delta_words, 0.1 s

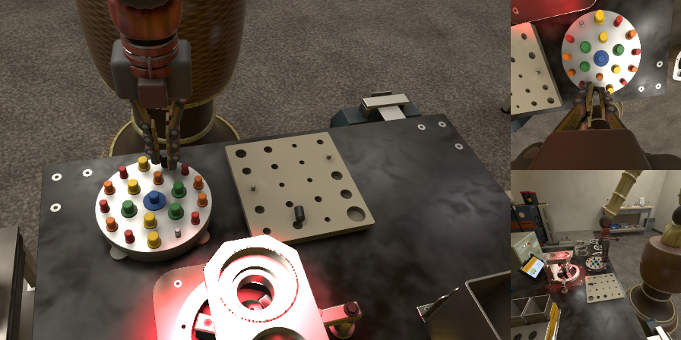R -98 480 434, 0 100 0, -99 0 -12, 11. Base. Camera 547, 6 76 65, 100 -8 0

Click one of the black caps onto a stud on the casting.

R left 1 down 6 away 1 tipaway 0 close 11
